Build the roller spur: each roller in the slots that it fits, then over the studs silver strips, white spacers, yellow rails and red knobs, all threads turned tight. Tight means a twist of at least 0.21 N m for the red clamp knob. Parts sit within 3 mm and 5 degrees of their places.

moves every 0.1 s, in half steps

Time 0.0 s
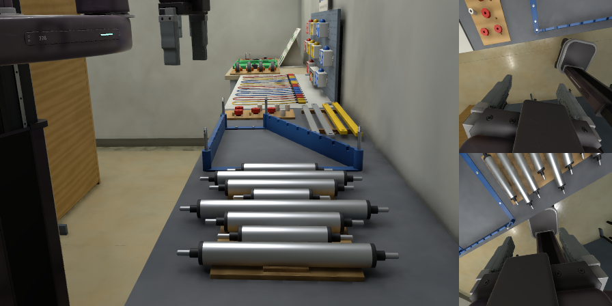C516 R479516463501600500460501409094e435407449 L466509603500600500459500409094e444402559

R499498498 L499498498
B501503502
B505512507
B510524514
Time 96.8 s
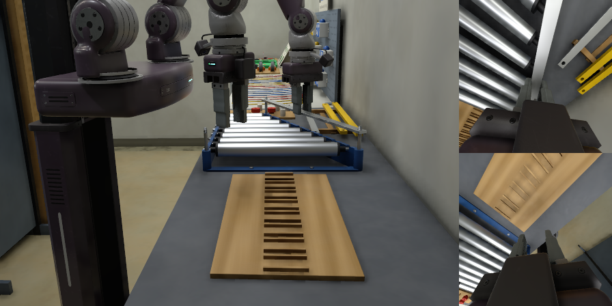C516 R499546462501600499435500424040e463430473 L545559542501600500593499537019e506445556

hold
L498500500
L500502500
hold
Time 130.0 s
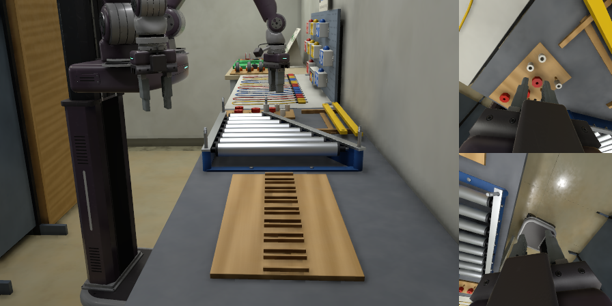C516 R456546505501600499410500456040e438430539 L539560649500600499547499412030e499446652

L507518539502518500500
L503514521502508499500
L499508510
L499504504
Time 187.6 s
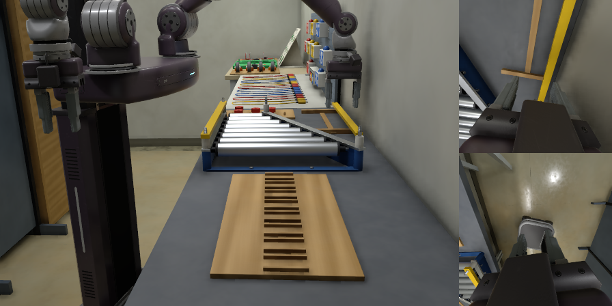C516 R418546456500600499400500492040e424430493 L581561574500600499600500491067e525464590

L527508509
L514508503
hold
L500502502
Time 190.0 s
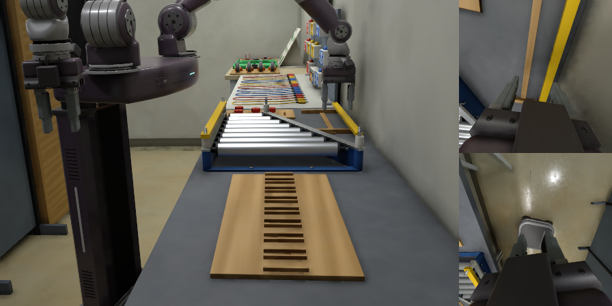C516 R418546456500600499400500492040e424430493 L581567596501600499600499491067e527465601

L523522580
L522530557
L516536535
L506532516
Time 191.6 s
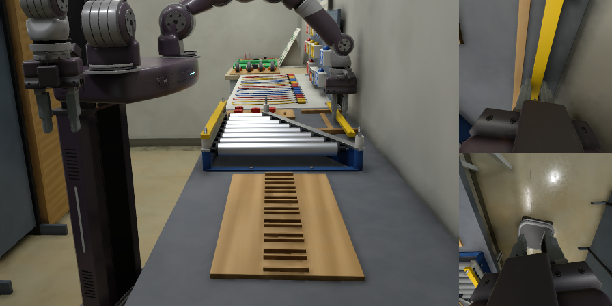C516 R418546456500600499400500492040e424430493 L586577607500600500600500491019e532475609

hold
hold
L498498501
hold
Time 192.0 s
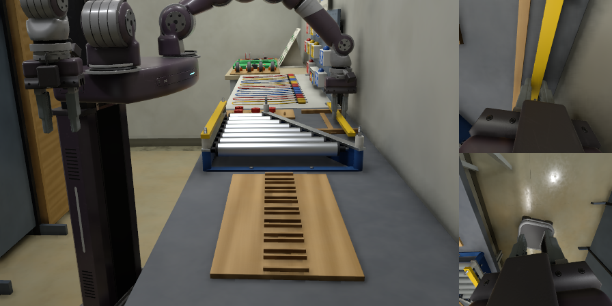C516 R418546456500600499400500492040e424430493 L586577607500600500600500491019e532475609

hold
L497482497
L492466490
L481458470500496500500
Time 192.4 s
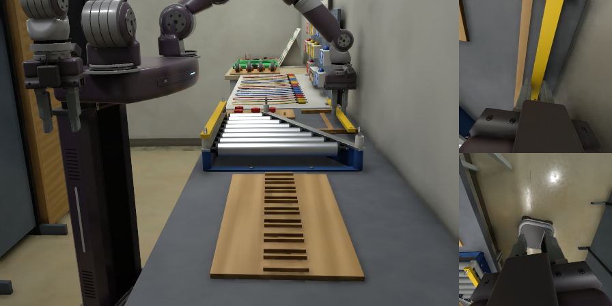C516 R418546456500600499400500492040e424430493 L585572605501600500600499492019e531472608

L465458450500490500500
L454458430500486500500
L447458418500484502500
L444462413500484502500
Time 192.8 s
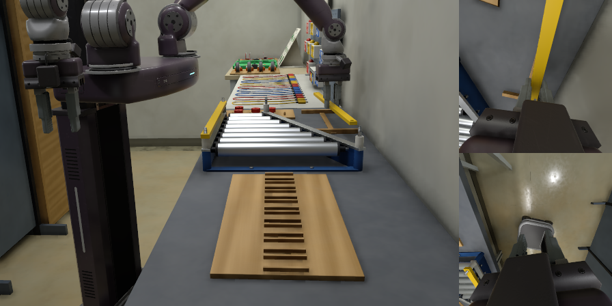C516 R418546456500600499400500492040e424430493 L575564590501600500600499503019e525462600

L444464411500484502500
L444464411498484501500
L444464413498482501500
L442468413500482502500
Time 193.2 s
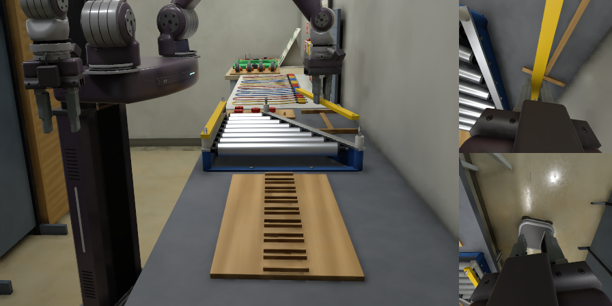C516 R418546456500600499400500492040e424430493 L563557571501600500599499516019e516453590

L442470411500484502500
L443476409500484502500
L443482409498484501500
L446488414498484500500
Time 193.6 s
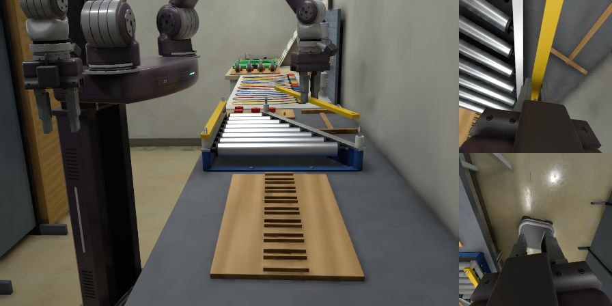C516 R418546456500600499400500492040e424430493 L552553554501600500596499526019e508449581

L448494421498486500500
L457498435498488501500
L467500450500490502500
L479500468
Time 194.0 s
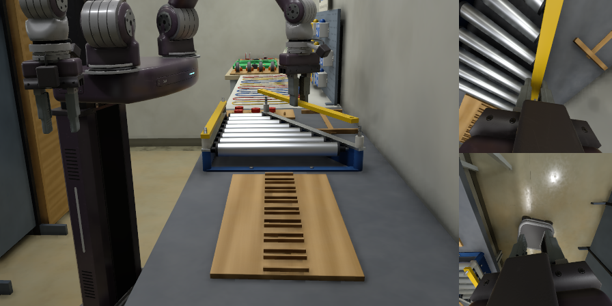C516 R418546456500600499400500492040e424430493 L542553539500600500593500536019e503449573

L488500482498498500500
L494498492498498500500
hold
hold
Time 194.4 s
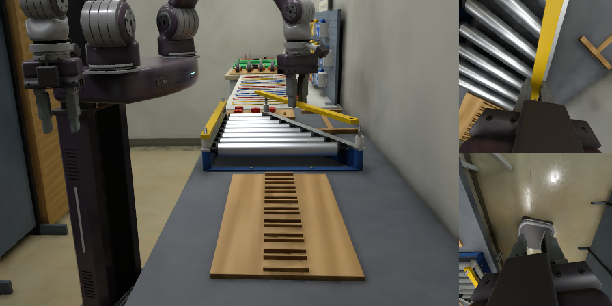C516 R418546456500600499400500492040e424430493 L541553537500600500593500537019e502449572

hold
hold
hold
hold
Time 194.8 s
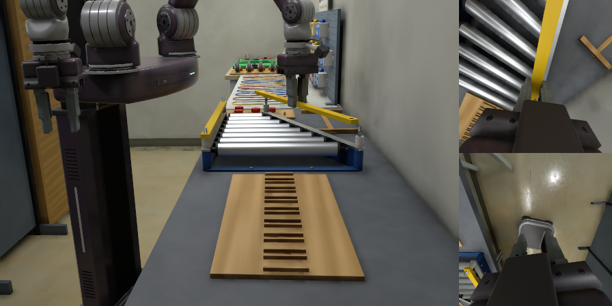C516 R418546456500600499400500492040e424430493 L541553537500600500593500537019e502449572

hold
hold
hold
hold
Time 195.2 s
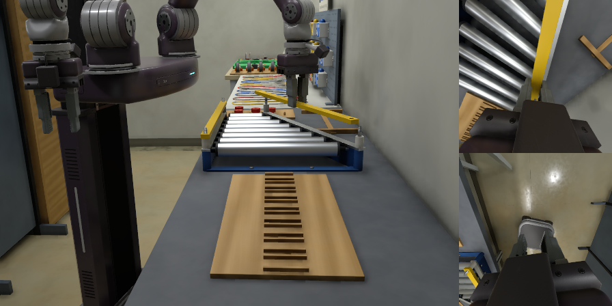C516 R418546456500600499400500492040e424430493 L541553537500600500593500537019e502449572

L512498509
L525500515
L527506515
L520512511
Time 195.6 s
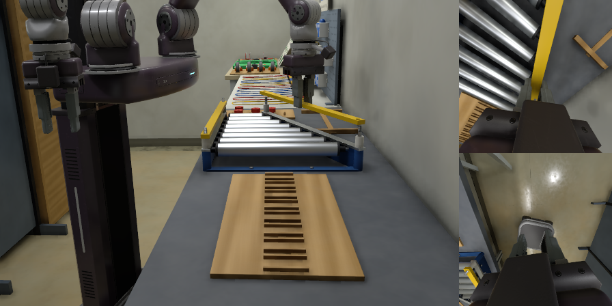C516 R418546456500600499400500492040e424430493 L546554539500600500593500537019e505451572

L511512507
L503512503
L500508502
hold
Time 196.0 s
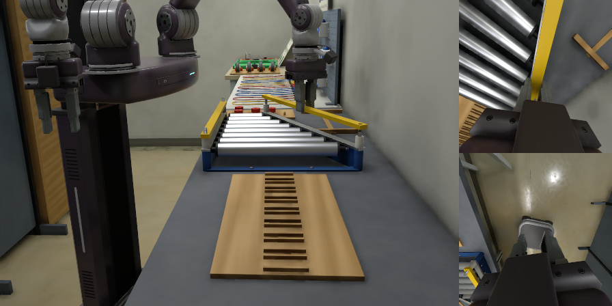C516 R418546456500600499400500492040e424430493 L547556539500600500593500537019e506453572

L498500501
hold
L500498502
hold
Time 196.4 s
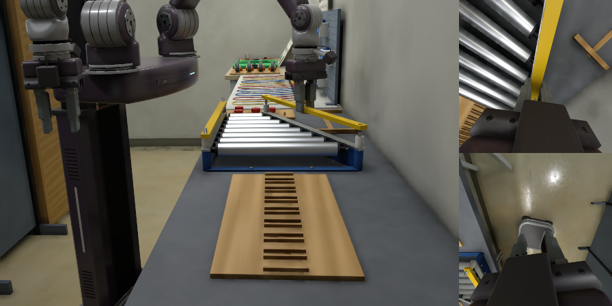C516 R418546456500600499400500492040e424430493 L547556539500600500593500537019e506453572

hold
L500506502
L498514501
L497516503
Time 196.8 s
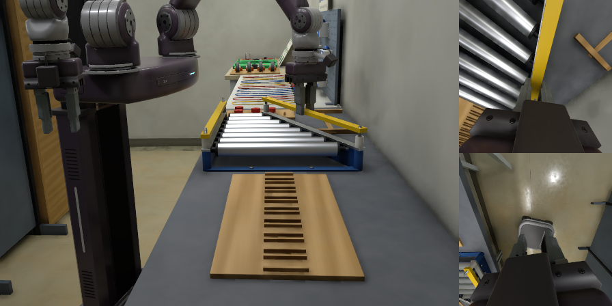C516 R418546456500600499400500492040e424430493 L547559539500600500593500537019e507454571

L499514504
L499510504
L500504502
hold
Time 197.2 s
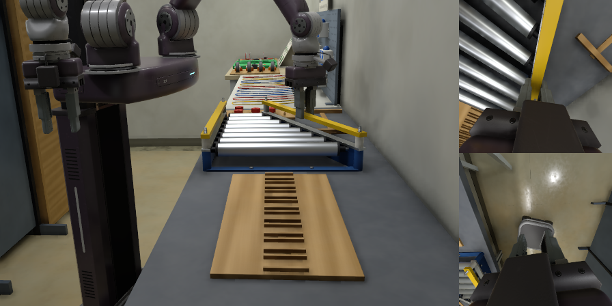C516 R418546456500600499400500492040e424430493 L547561539500600499593500537019e508455571

hold
L500500502500500500510
L500500502500500500507
hold
